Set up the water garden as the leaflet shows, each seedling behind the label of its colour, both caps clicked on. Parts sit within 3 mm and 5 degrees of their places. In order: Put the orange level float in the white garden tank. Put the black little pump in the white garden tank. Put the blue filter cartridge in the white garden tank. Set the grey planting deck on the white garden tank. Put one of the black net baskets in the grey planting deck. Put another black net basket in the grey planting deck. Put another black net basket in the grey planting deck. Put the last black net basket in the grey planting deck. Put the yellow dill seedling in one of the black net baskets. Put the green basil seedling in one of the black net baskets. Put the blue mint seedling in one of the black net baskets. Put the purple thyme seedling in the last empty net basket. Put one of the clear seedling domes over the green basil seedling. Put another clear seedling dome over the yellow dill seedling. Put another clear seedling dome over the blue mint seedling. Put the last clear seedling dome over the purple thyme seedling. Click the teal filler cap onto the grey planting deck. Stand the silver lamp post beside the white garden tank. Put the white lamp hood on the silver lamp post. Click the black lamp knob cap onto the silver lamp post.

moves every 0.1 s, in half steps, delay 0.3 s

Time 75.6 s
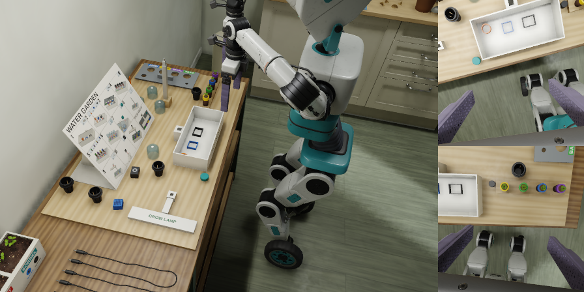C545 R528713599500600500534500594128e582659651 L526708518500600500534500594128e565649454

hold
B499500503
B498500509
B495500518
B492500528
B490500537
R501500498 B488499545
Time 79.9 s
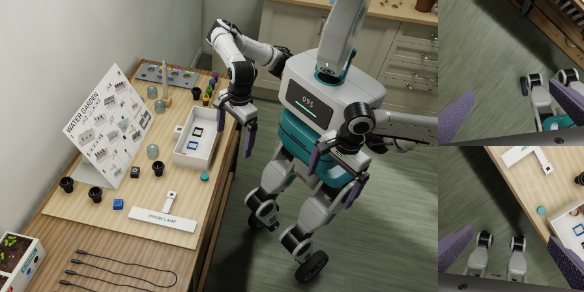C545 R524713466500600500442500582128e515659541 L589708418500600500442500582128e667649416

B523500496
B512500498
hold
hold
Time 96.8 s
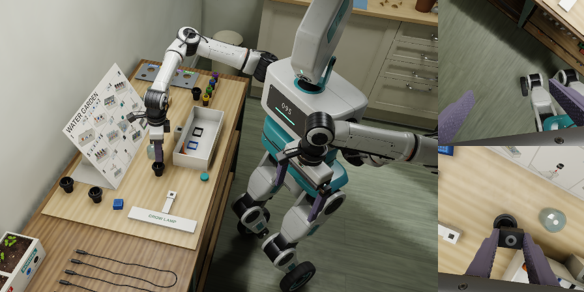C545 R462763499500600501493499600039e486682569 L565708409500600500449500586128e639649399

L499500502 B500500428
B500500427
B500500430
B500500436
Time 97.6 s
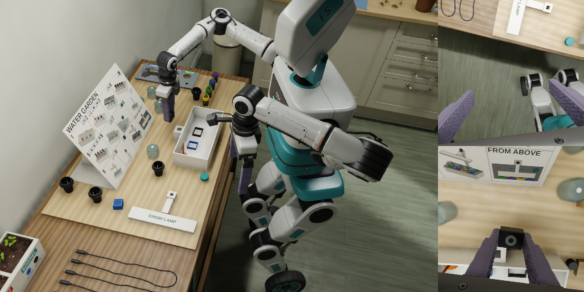C545 R468763556500600500533500594039e518682611 L527708433500600500487500599128e590649394

hold
R499500498 L503500497
hold
L500500500
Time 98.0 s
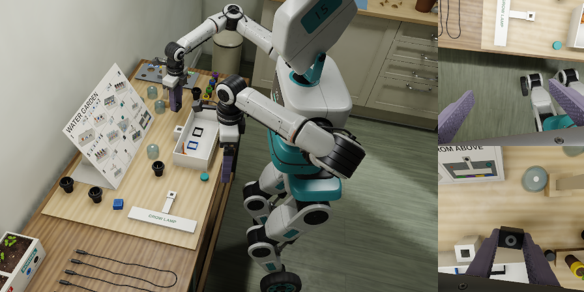C545 R473763570500600500543500590039e529682619 L519708442500600500498500600128e578649396

hold
hold
hold
R529492481500494500500
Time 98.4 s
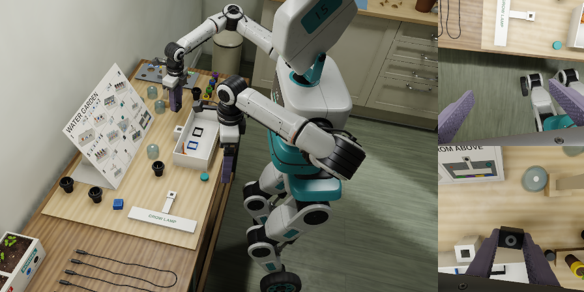C545 R473763570500600501543499590039e528682619 L519708441500600500498500600128e578649396

R560486462500486500500
R581484447500482500500
R589488441500480500500
R581492447498482499500
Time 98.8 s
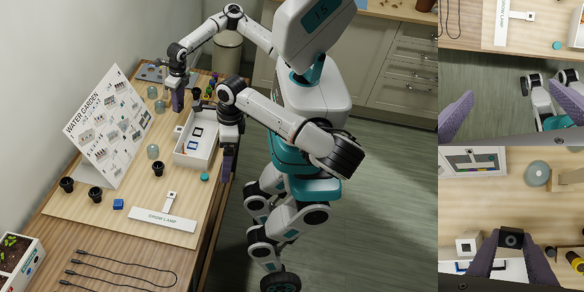C545 R477762567500600500540500592039e529682619 L519708441500600500498500600128e578649396

R565494459499486498500e500486494
R536496477499492498500
R511500491
R501502498
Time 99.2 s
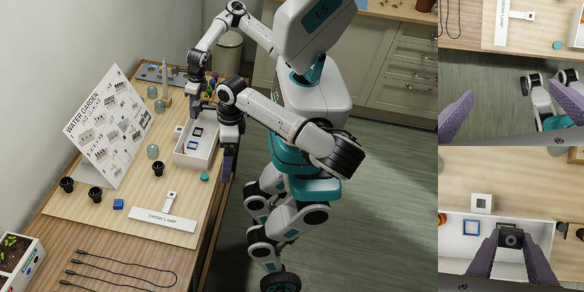C545 R495759555499600500527500596039e531679620 L519708441500600500498500600128e578649396

hold
R498502499
R497522495501498498500
R494544492499496496500
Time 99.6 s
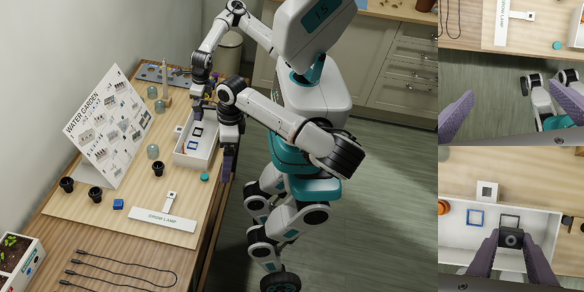C545 R498759553500600500524500597039e530678620 L519708441500600500498500600128e578649396

R495556494
R498558499500500500500
R500554500
R500550500e492516493
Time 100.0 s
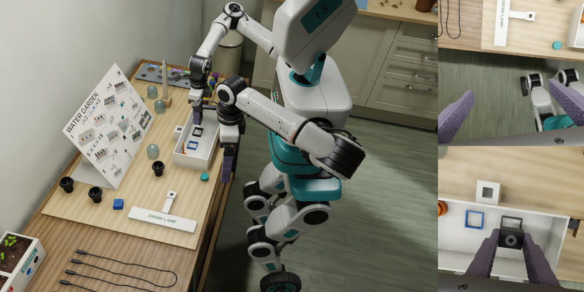C545 R497766552502600500523500597039e528680618 L519708441500600500498500600128e578649396

R500540500
R500526500
R500512500
R500504500
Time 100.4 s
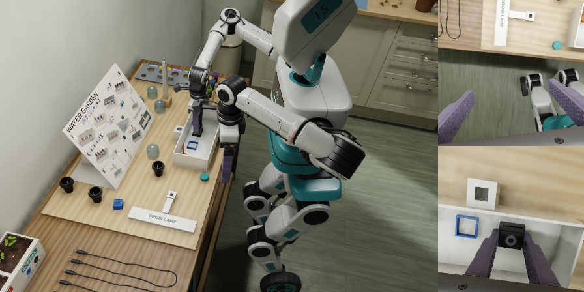C545 R497778552502600500523500597039e526685617 L519708441500600500498500600128e578649396

hold
hold
R500500500500500500517
hold
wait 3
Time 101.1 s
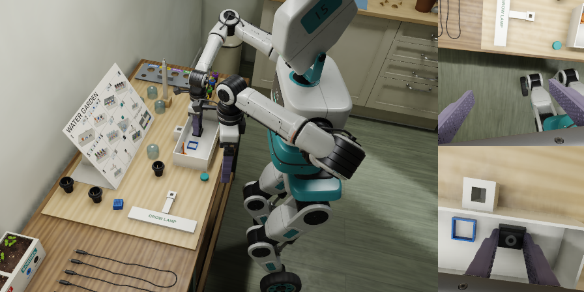C545 R497780552502600500523500597039e525687616 L519708441500600500498500600128e578649396

hold
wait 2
R500486500 L501504484511486503460
R501470502500500500504 L502510467525470506460
R514454517 L505524464543460504460
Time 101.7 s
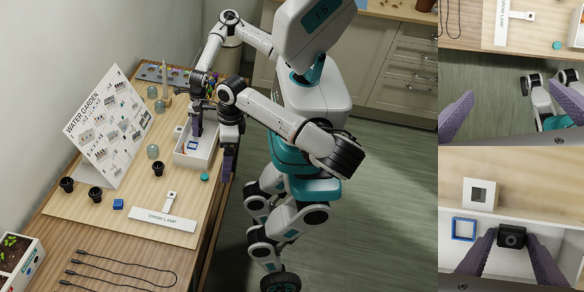C545 R497780552502600500523500597056e525687616 L519708441500600500498500600128e578649396

R527444535 L502534473553454503500
R538442549 L497538503557460498460e533644439
R542446554500500500500 L492540535558472494468
R543448559 L488536555559480493500
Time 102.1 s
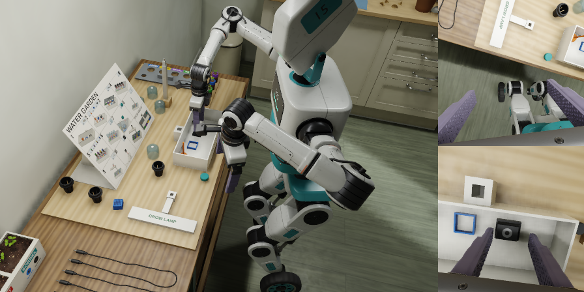C545 R499773555501600500523500597060e528684619 L519712435494597524475475594111e585662385

R551446567 L475518576568480489500
R562444579502500501500e596504564 L459494594577478486500e488608505
R568444587 L436466581579470480500e488570507
R568444587 L412440555576460475500e488544507
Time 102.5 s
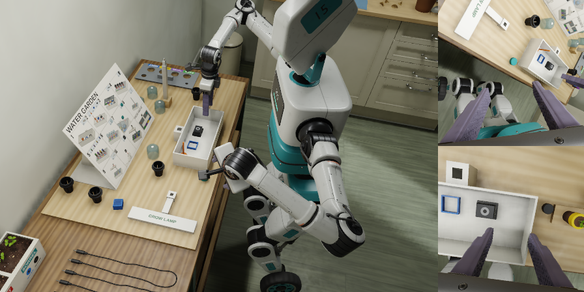C545 R508760567501600499523501597060e541681632 L517720444488577563455439565068e588696375

R559450576 L396434533572458469500e476546510
R548460562 L388440525569462464500
R528476538 L382468525558470453500e428574531
R510492516 L383502529543478440500e411560538
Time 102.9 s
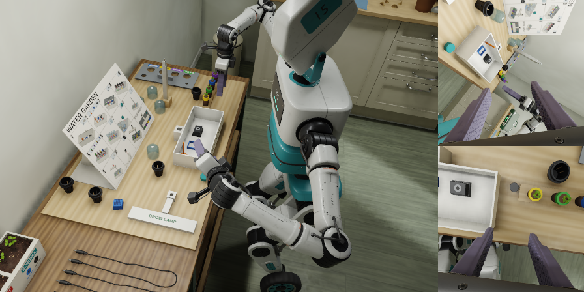C545 R523748585499600499523501597060e564686646 L502711459477532592433426509068e585712376

L383536536525482430500e405528538
L384560538510484424500
R500500500 L390570538498482424500
L397574538487480425500
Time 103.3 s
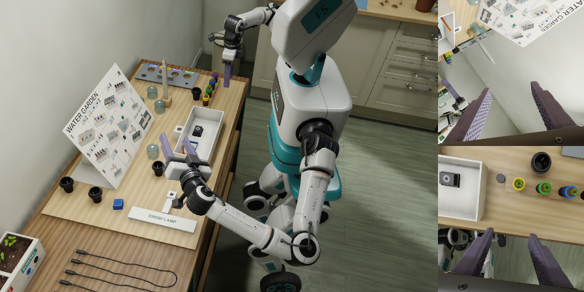C545 R528743592500600499523501597060e575692649 L476707466466508594412462471068e571726382

L423596533472478427500
L453622525457476429500
L465624492446466436500
L464608454441456445500
